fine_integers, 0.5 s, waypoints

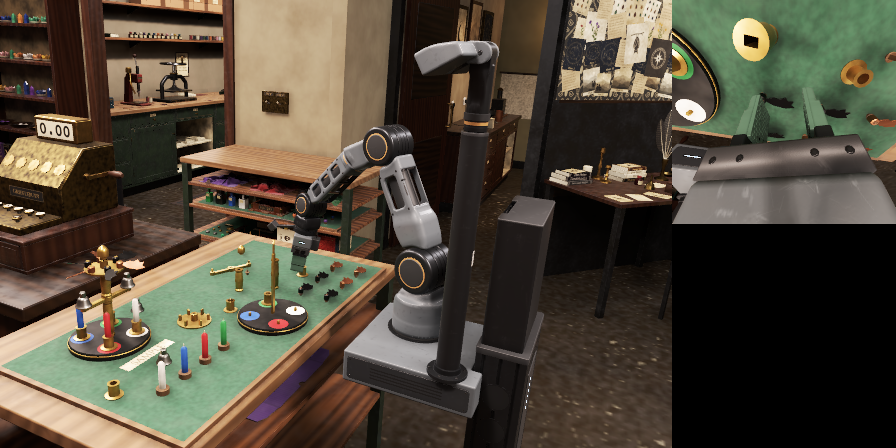R 476 -106 94, 16 6 -98, 38 -93 1, 43. Base. Camera -301 1276 731, 41 -86 -30, -90 -44 4
47612,-10570,9427,-30428,-6003,-2669,4301,0,0,0

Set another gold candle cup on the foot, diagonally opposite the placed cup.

51184,-20476,6632,-31301,3918,-2757,4301,-2,0,-1
